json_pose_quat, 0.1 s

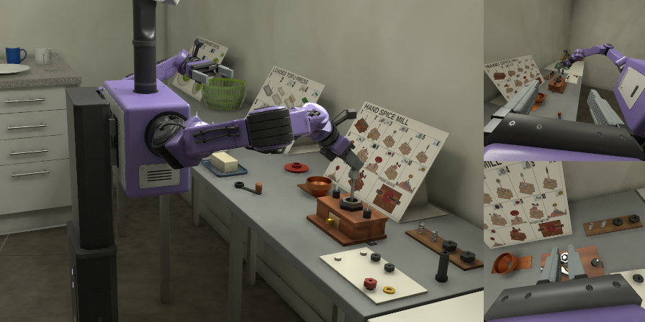R 590 -228 198, 74 6 -67, 7 -100 -1, 17. L 370 323 344, 31 -95 -7, -95 -30 -7, 94. Base. Camera -345 -1723 784, 35 88 -32, 93 -36 3
{"right": {"position": [0.590, -0.228, 0.198], "rotation": [0.017, -0.913, -0.032, -0.407], "gripper": 0.017}, "left": {"position": [0.370, 0.323, 0.344], "rotation": [0.382, 0.577, -0.449, 0.565], "gripper": 0.094}, "base": [0.000, 0.000, 0.000]}

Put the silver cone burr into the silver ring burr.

{"right": {"position": [0.590, -0.228, 0.151], "rotation": [0.017, -0.913, -0.033, -0.407], "gripper": 0.000}, "left": {"position": [0.371, 0.323, 0.344]}}
